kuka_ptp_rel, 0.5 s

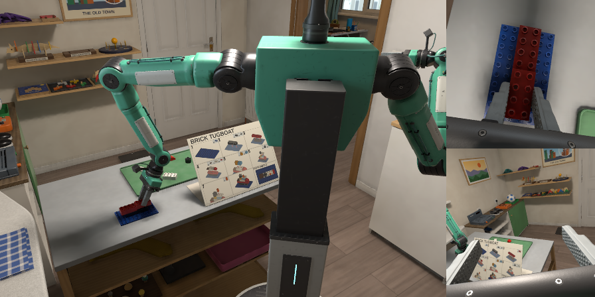R joints 13 32 30 129 -67 84 -26, 429 -289 1396, 34 94 -7, 94 -34 -2, 110. L joints 23 89 -101 107 40 -49 5, 86 626 853, -31 35 -88, 75 66 0, 30. Torso joints 856. Base. Camera -1009 79 1700, 87 16 -46, 18 -98 -1

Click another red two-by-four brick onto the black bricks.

R: PTP_REL {A1 0.02, A2 -0.01, A3 -0.07, A4 0.05, A5 -0.06, A6 -0.04, A7 0.03}
L: PTP_REL {A1 -0.15, A2 -0.57, A3 -0.04, A4 -0.70, A5 0.00, A6 0.26, A7 0.08}
L: GRIP(0.7)
